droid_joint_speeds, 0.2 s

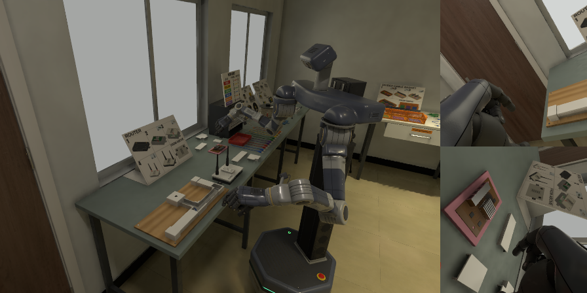R joints 104 51 -48 62 82 -78 -117, 320 -684 846, 40 -43 -81, 75 67 1, 38, tips 15 10 124, 15 83 125, 6 44 74, -10 40 66, -22 39 59. L joints 63 38 -33 93 72 -72 -36, 550 339 976, 45 -29 -84, -78 32 -53, 32, tips 15 -14 125, 15 -79 125, 6 -43 74, -10 -40 66, -21 -39 60. Torso joints 534. Base. Camera 796 1005 1530, -25 -87 -41, -96 27 3

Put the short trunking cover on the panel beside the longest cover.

[-0.18, -0.15, 0.40, -0.30, -0.24, -0.07, -0.37, 0.60, 0.000, 0.000, 0.000, 0.000, 0.000, 0.000, 0.000, 0.000, 0.000, 0.000, 0.000, 0.000, 0.000, 0.000, 0.000, 0.02, 0.01, 0.01, 0.00, 0.02, -0.03, 0.00, 0.66, 0.000, 0.000, 0.000, 0.000, 0.000, 0.000, 0.000, 0.000, 0.000, 0.000, 0.000, 0.000, 0.000, 0.000, 0.000, -0.002, 0.000, 0.000, 0.00]
